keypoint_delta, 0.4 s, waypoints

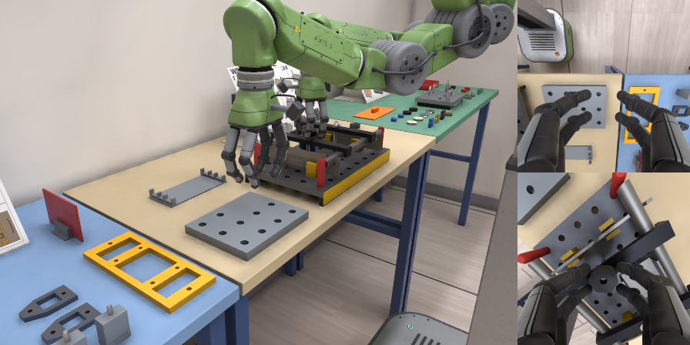R 134 321 1081, 0 100 0, -28 0 96, 37, tips 18 -26 146, 18 26 146, -18 26 147, -18 -26 147. L -6 275 670, 0 100 0, -64 0 -77, 36, tips 18 26 146, 18 -26 146, -18 -26 146, -18 26 146. Base. Camera 1322, 0 38 93, 100 1 0

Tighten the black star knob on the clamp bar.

R500500500517500503483500497i500500500m500500500r500500500 L500500500497500497503500504t500499500i500500500m500500500r500500500 B500500500
